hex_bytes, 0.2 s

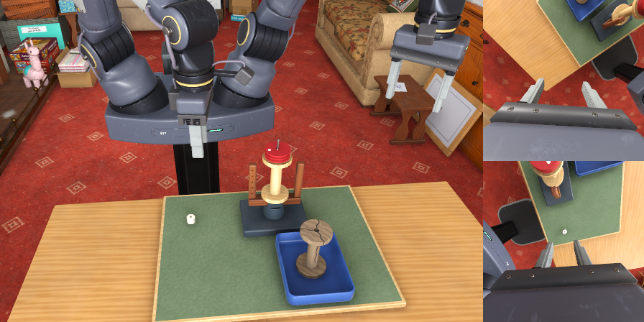R -78 425 624, 1 100 -1, -6 0 -100, 40. L 319 348 664, -1 100 0, -80 -1 60, 76. Base. Camera 642, 0 60 80, 100 0 0

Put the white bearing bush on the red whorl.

6FF8169DE7FD7EC6C5A248008008008008008004FA800800800
